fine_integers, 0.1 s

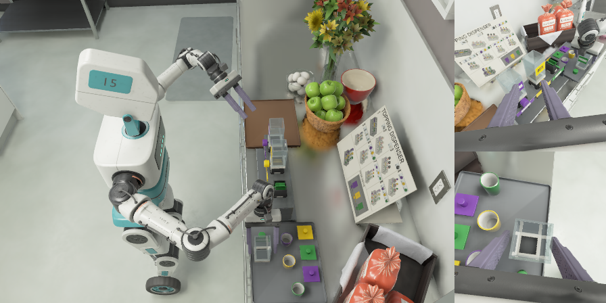R 527 -337 984, 0 -49 -87, -100 0 0, 85. L 491 130 1246, 62 -54 -58, -65 -76 0, 45. Base. Camera 442 -866 2283, -3 61 -79, 100 0 -4
52729,-33688,98355,19385,-19348,5061,8455,49104,13014,124644,23747,-8844,12334,4452,0,0,0

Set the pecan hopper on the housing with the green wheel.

52689,-33710,98214,18971,-18918,5600,8455,49096,13013,124568,23751,-8844,12325,4452,7,-2,0
